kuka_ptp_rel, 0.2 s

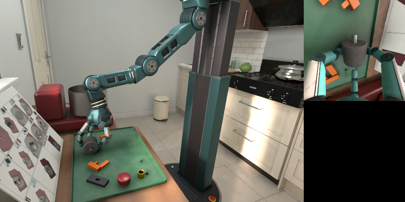R joints 4 44 38 21 -94 37, 625 -6 39, 33 -9 -94, 66 -69 30, 71, tips 0 -40 153, 35 20 155, -45 26 153. Torso joints 704. Base. Camera 824 664 445, -58 -75 -31, -80 60 4

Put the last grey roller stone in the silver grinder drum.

GRIP(55.7)
SET_thumb({thumb_x 0.0, thumb_y 1.4, thumb_z -1.0})
